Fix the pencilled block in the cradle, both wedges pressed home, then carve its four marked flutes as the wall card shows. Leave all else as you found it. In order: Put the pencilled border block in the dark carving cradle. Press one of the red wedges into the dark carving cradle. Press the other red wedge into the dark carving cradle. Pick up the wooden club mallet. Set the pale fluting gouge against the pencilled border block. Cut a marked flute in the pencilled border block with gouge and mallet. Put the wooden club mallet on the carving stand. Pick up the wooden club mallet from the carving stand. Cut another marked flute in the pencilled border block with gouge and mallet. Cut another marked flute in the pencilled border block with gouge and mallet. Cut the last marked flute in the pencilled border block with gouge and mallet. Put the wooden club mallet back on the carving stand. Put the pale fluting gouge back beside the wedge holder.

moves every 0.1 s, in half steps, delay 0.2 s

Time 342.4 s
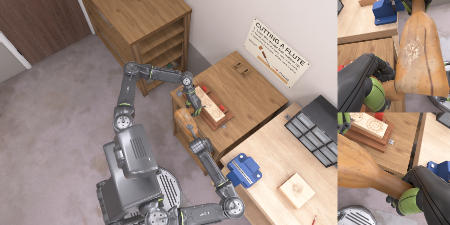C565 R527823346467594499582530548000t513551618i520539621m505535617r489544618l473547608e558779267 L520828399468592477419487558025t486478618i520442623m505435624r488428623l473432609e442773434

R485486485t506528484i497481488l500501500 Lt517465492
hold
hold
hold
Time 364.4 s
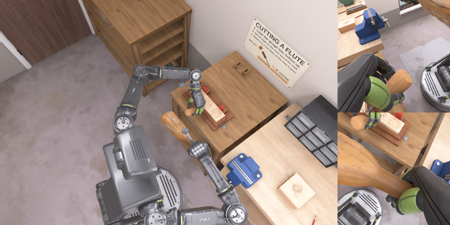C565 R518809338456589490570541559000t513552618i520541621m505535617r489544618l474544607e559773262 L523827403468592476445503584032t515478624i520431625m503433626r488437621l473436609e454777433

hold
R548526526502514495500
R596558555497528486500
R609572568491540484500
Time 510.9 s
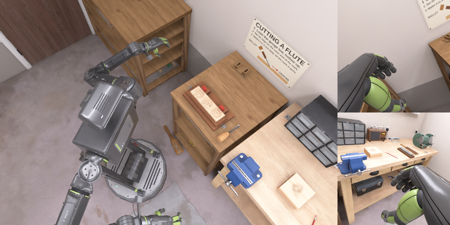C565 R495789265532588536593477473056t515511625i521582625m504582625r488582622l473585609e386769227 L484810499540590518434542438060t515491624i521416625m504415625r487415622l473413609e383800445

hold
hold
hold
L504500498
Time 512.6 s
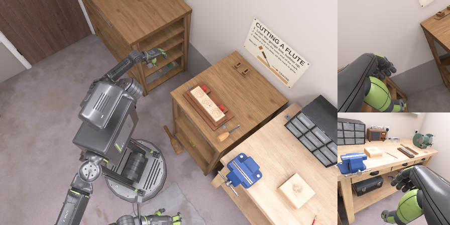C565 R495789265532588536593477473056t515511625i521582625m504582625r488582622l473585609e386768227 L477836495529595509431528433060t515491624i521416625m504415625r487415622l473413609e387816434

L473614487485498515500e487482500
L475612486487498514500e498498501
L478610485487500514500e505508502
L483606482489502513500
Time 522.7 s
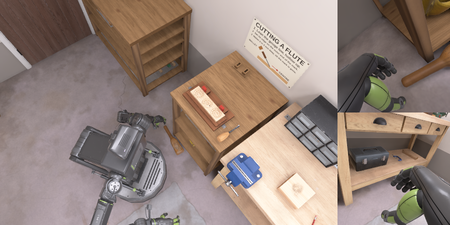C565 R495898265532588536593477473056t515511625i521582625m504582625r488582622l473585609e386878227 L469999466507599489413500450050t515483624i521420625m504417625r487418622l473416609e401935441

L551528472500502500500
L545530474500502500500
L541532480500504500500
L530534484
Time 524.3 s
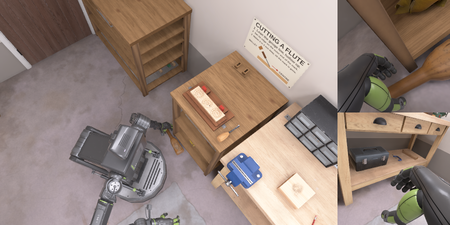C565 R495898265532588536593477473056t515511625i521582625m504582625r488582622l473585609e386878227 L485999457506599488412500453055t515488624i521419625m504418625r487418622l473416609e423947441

L501528502
L501530502
L501522502
L501512502
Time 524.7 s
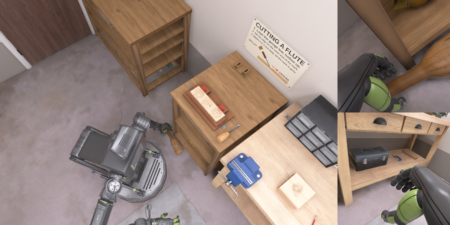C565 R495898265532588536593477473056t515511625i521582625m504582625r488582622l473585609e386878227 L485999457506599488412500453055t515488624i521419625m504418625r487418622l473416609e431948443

L500506500
hold
hold
hold
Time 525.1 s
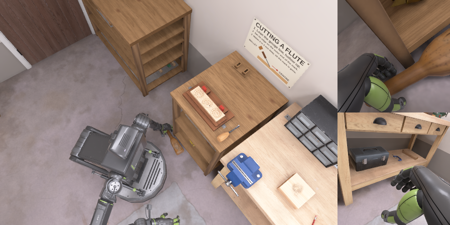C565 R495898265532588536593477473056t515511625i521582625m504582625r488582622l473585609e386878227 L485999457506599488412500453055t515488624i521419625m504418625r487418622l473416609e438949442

hold
hold
hold
L497500499
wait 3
Lt500495500i500505500m500505500r500505500l499506500
hold
Lt500495500i500505500m500505500r500505500l500506500
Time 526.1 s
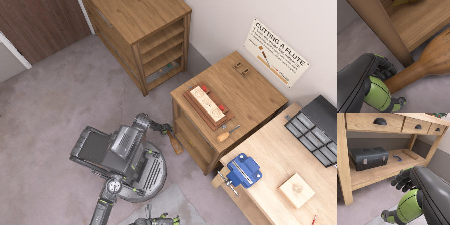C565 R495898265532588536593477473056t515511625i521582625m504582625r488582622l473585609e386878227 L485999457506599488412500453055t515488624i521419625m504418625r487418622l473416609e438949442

Lt500496500i500504500m500505500r500505500l500506500
Lt500496500i500504500m500505500r500505500l500506500
Li500504500m500505500r500505500l500506500
Lt499497500i500504500m500505500r500505500l500506500
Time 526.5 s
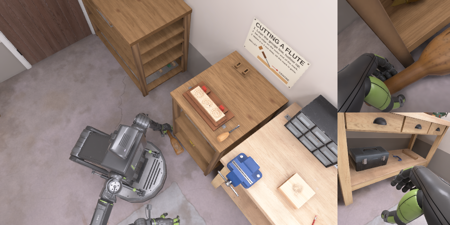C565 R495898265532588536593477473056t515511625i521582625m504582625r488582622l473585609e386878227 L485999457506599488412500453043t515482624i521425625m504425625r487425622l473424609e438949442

Lt499496500i500504500m500505500r500505500l500505500
Li500504500m500505500r500505500l500505500
Lt500496500i500504500m500505500r500505500l500502500
Lt500496500i500504500m500505500r500505500l500499500
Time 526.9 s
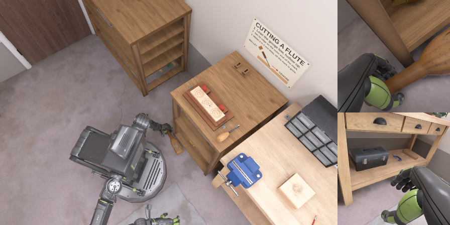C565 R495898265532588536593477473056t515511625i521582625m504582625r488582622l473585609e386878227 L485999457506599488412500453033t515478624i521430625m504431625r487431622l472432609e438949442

Lt500501500i500504500m500505500r500506500
Li500504500m500500499r500500499
Li500504500m500499499
Lt500497500i500499500m500501500r500501500
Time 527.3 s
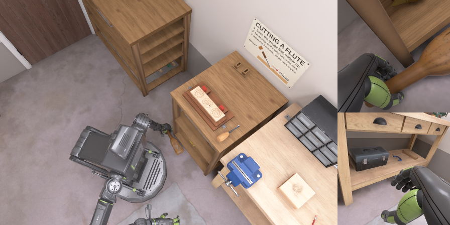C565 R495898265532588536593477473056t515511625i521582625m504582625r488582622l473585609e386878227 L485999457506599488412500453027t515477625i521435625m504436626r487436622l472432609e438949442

Lt502477494i499509497m500507498r501502500l500501500
Lt505458483i499519492m500512495r501505499l500502500
Lt507449472i499527488m501516493r501508497l500503500
Lt505464479i499525488m501511495
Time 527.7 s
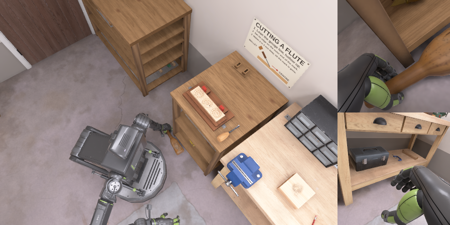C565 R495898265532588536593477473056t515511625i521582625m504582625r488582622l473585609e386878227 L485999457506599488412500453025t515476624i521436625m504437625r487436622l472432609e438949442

Lt503479488i499525488m500508498r500504499l500503500
Lt503480489l501503500
Lt504478488i498526487m500507498r500502500l501503500
Lt504475485i498527486m501508497l501503499
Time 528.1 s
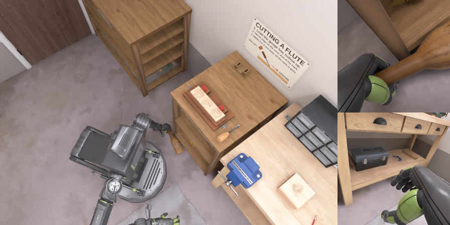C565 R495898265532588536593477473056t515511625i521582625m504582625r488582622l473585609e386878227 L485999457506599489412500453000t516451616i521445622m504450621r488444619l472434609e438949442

Lt504474485i498527485r500502500
Li498527485m501507497
L502498499t504473484i498528484m500507496r500502500
Lm500508496l499501500
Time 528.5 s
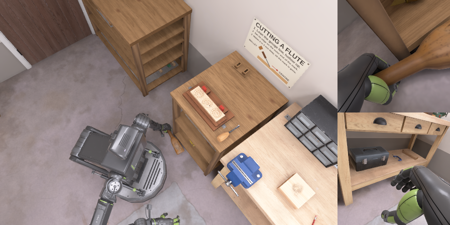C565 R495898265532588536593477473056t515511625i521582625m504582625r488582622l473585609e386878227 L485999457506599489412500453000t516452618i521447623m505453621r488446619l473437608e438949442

L496496497t504472484i498529484r500502500
L490494494i498529483r500502500
L478490489i498530482l500501500
L471486484t505471482i498529483m502506497r500502500e455488509
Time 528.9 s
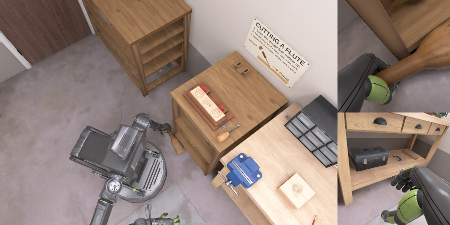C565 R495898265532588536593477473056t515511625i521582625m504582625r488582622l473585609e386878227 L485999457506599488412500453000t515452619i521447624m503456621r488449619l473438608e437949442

L465482481e448486510
L463478481496502497500r501502499e446482509
L463468481491502496500i498530483m501506497r501502499e448476517
L465460482487502493500t504471483l500501500e454468529
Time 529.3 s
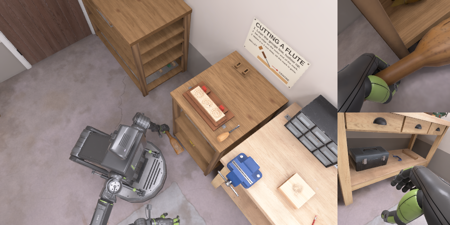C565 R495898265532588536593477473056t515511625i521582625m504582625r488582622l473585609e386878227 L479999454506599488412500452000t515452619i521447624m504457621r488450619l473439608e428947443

L465458482484502491500i497531482r500501500e462462539
L465458482483502489500m500506496e473462542
L470456482483500489500
L479456482480500488500r500501500
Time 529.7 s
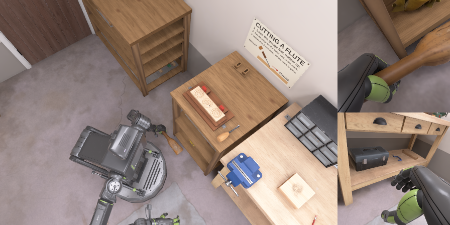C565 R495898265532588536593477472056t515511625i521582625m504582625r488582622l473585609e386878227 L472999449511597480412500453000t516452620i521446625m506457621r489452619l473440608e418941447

R502500499 L484468488484500491500i497531481
L491476491487500493500
L497484495
hold
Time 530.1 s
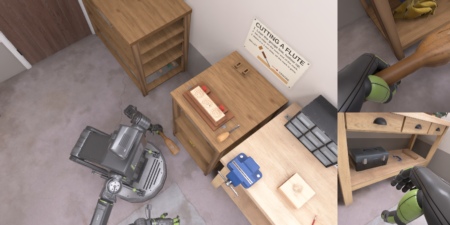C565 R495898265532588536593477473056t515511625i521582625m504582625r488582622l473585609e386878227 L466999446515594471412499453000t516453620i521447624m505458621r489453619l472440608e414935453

hold
hold
hold
L502492499t503471483i497532480r500501500
L504492500
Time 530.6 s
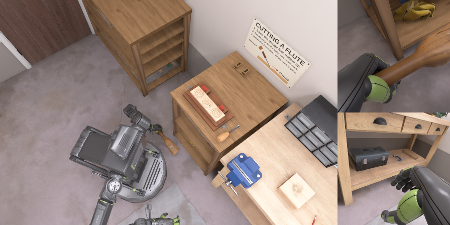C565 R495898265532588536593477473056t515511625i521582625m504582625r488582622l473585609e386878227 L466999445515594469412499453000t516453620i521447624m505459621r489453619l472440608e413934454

L506492499
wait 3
R502498499 L501492497
R502494499 L499488498
R502488499e498486501 L500480500e506484511
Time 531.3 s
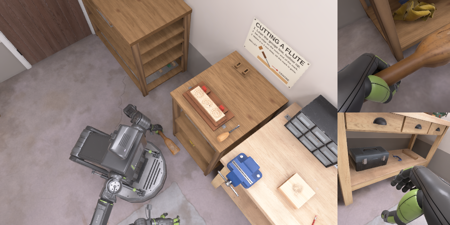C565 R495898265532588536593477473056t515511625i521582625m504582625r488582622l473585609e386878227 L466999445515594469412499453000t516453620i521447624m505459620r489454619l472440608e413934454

R502482499e498476501 L502474499t503472484i497533479r500501500e509476509
R502474499e498470501 L502468499494500494500e511472508
R500470500e498468501 L502464499e508468507
R500462500e498464501 L502456499494500494500e507460508
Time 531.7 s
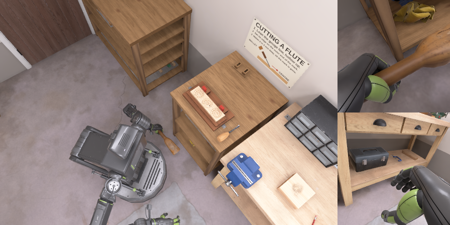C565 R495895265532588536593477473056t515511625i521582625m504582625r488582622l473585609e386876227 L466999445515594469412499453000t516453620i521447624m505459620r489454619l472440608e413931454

R501456502e500460500 L502450499494500494500e502454508
R503452501e502460499 L501444497e497448511
R502452499e502462499 L501448497e499450510
R502460499e498462501 L500454500i497534478r500501500e503456510
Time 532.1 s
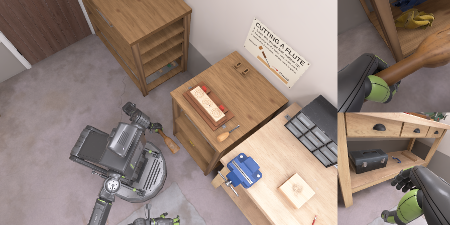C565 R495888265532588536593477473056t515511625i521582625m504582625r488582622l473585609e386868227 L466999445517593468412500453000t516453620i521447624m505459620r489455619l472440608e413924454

R502464499e498462501 L502456499e507458508
R502462499e498462501 L502456499e507456508
R500462500e498462501 L502454499e507456508
R502460499e498460501 L502456499e507456508
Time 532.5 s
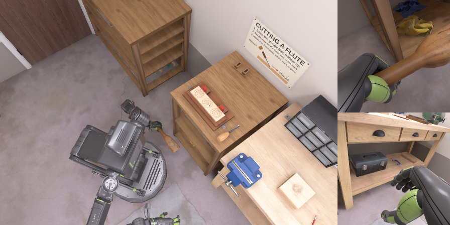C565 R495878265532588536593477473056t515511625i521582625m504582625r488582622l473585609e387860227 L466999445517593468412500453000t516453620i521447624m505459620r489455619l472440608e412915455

R502464499e498460501 L501458497e508458507
R502460499e498460501 L501456497e507456508
R500462500e498460501 L502454499e505456509
R502460499e498460501 L503454501e505456509
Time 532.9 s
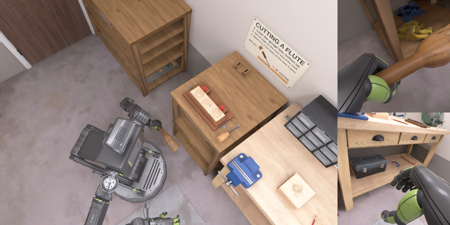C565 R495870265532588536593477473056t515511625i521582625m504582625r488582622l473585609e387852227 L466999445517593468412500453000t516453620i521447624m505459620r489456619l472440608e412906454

R503462501e498462501 L502456499e507458508
R503462501e500462500 L501456497e506456506
R502462499e498460501 L501456497e506456506
R502460499e498460501 L502454499e507456508
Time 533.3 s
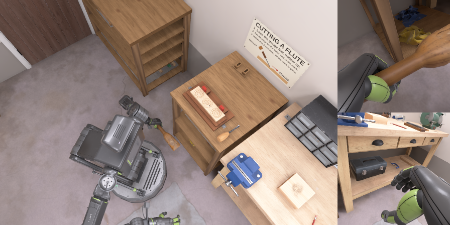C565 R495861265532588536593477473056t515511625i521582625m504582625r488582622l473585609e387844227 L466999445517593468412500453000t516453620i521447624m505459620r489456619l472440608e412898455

R502460499e498460501 L502454499e505456509
R500464500e498460501 L502458499e507458508
R500462500e498462501 L502458499e507458508
R502460499e498462501 L504454498e505456509
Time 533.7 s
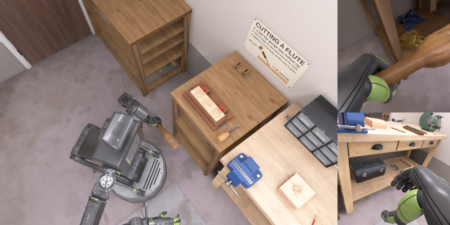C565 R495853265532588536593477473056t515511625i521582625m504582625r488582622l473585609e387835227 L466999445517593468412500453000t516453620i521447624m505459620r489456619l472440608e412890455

R502464499e498462501 L502456499e507456508
R502464499e498462501 L501458497e507458508
R502462499e500462500 L501456497e505458509
R502462499e498462501 L502456499494500494500e507458508
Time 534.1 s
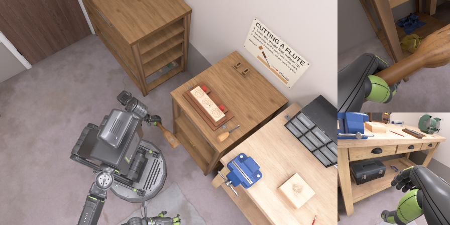C565 R495845265532588536593477473056t515511625i521582625m504582625r488582622l473585609e387827227 L466996445517593468412500453000t516453620i521447624m505459620r489456619l472440608e412882454

R502464499e498462501 L502458499e507458508
R503466501e498464501 L502460499e507460508
R502462499e500466500 L502458499e504458507
R500462500e500466500 L502458499e504456507
